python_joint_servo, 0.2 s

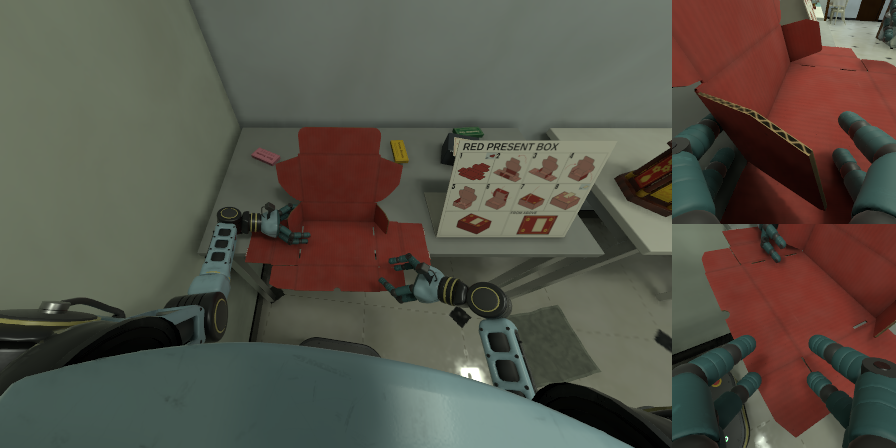R joints -31 14 1 125 61 -66 18, 341 -109 856, 36 73 -58, 92 -37 9, 43, tips 19 -31 131, 19 28 131, -19 29 131, -19 -29 131. L joints 12 8 15 62 77 -86 -12, 491 170 808, 29 -91 -31, -95 -31 2, 90, tips 19 53 131, 19 -53 131, -19 -53 131, -19 53 131. Torso joints 746. Base. Head 8 58. Camera 118 9 1432, 53 8 -85, 14 -99 0
right.servo_j([-0.533, 0.248, 0.012, 2.182, 1.060, -1.148, 0.307])
right.gripper.move(0.043)
right.move_thumb(0.019, -0.031, 0.131)
right.move_index(0.019, 0.028, 0.131)
right.move_middle(-0.019, 0.029, 0.131)
right.move_ring(-0.019, -0.029, 0.131)
left.servo_j([0.215, 0.137, 0.266, 1.084, 1.337, -1.498, -0.206])
left.gripper.move(0.090)
left.move_thumb(0.019, 0.053, 0.131)
left.move_index(0.019, -0.053, 0.131)
left.move_middle(-0.019, -0.053, 0.131)
left.move_ring(-0.019, 0.053, 0.131)
torso.move(0.746)
base.move(0.000, 0.000, 0.000)
head.move(0.141, 1.010)

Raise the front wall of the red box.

right.servo_j([-0.635, 0.260, 0.015, 2.156, 1.175, -1.031, -0.050])
right.gripper.move(0.046)
right.move_thumb(0.019, -0.032, 0.131)
right.move_index(0.019, 0.030, 0.131)
right.move_middle(-0.019, 0.031, 0.131)
right.move_ring(-0.019, -0.031, 0.131)
left.servo_j([0.201, 0.129, 0.267, 1.084, 1.329, -1.475, -0.249])
left.gripper.move(0.075)
left.move_thumb(0.019, 0.052, 0.131)
left.move_index(0.019, -0.046, 0.132)
left.move_middle(-0.019, -0.051, 0.132)
left.move_ring(-0.019, 0.048, 0.132)
torso.move(0.745)
